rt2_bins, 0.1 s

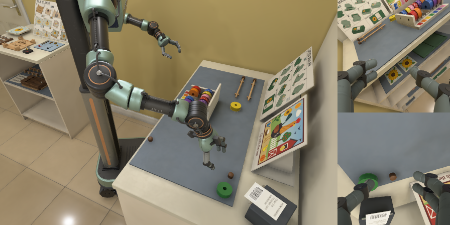R 468 -603 100, 40 -4 -91, 57 79 22, 65, tips 0 -42 145, 12 41 146, -12 40 147. L 386 238 121, 57 -67 -47, -81 -40 -43, 56, tips 0 37 146, 12 -36 147, -12 -36 147. Base. Camera 246 -1112 782, 6 75 -66, 100 -8 0

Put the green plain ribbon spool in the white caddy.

0 130 112 124 117 127 133 122 128 128 128 128 128 128 128 128 128 128 128 128 128 128 128 143 128 128 128 128 128 128 128 128 128 128 128 128
